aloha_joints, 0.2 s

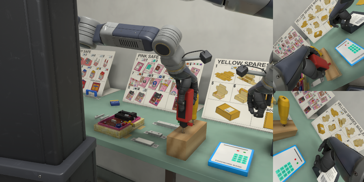R joints 99 71 -112 93 78 -34 -15, 411 -434 131, 0 0 -100, 99 17 0, 5, tips 17 32 106, 18 62 108, 6 43 74, -10 40 66, -21 39 59. L joints -21 66 -92 82 29 -82 87, 351 -214 177, 0 0 -100, -93 37 0, 57, tips 15 -12 124, 21 -83 125, 4 -85 125, -12 -86 122, -27 -87 110. Torso joints 706. Base. Camera -414 -250 428, 93 25 -27, 26 -97 -1
[-0.373, 1.145, -1.601, 1.426, 0.503, -1.426, 1.519, 0.59, 0.015, -0.012, 0.124, 0.021, -0.083, 0.125, 0.004, -0.085, 0.125, -0.012, -0.086, 0.122, -0.027, -0.087, 0.110, 1.735, 1.232, -1.955, 1.616, 1.364, -0.592, -0.270, 0.06, 0.017, 0.032, 0.106, 0.018, 0.062, 0.108, 0.006, 0.043, 0.074, -0.010, 0.040, 0.066, -0.021, 0.039, 0.059, 0.706, 0.000, 0.000, 0.000]

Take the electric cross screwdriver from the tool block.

[-0.374, 1.133, -1.608, 1.419, 0.490, -1.416, 1.525, 0.65, 0.015, -0.008, 0.124, 0.021, -0.085, 0.125, 0.004, -0.086, 0.125, -0.012, -0.086, 0.122, -0.027, -0.090, 0.109, 1.735, 1.232, -1.955, 1.616, 1.364, -0.592, -0.270, 0.05, 0.018, 0.032, 0.106, 0.018, 0.062, 0.108, 0.006, 0.043, 0.074, -0.010, 0.040, 0.066, -0.021, 0.039, 0.059, 0.706, 0.000, 0.000, 0.000]
